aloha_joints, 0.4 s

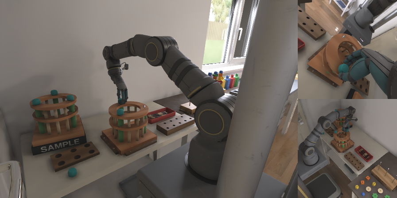R joints -6 48 -3 54 6 103 -171, 520 35 171, 20 -2 -98, -97 10 -21, 29, tips 12 18 104, 20 60 105, 5 60 105. Torso joints 538. Base. Camera -122 392 442, 73 -60 -34, -62 -78 3
[-0.104, 0.839, -0.054, 0.945, 0.112, 1.792, -2.979, 0.36, 0.012, 0.018, 0.104, 0.020, 0.060, 0.105, 0.005, 0.060, 0.105, 0.538, 0.000, 0.000, 0.000]

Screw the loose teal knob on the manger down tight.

[-0.105, 0.833, -0.052, 0.956, 0.103, 1.785, -2.998, 0.29, 0.012, 0.023, 0.104, 0.020, 0.056, 0.105, 0.005, 0.055, 0.105, 0.538, 0.000, 0.000, 0.000]
